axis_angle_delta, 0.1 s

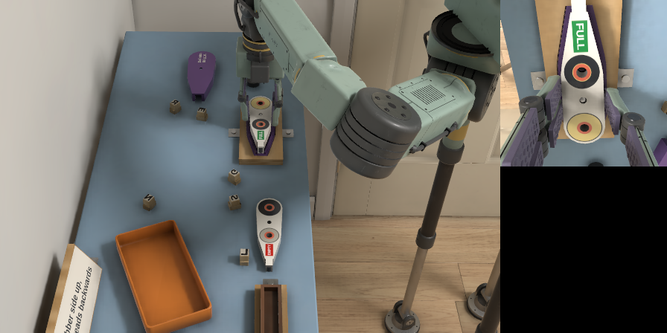R 536 -149 51, -1 0 -100, 94 -33 -1, 41. Camera 858 862 914, -21 -70 -69, -96 28 0

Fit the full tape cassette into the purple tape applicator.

position: 0.0 0.0 -0.5; gripper: 3.3
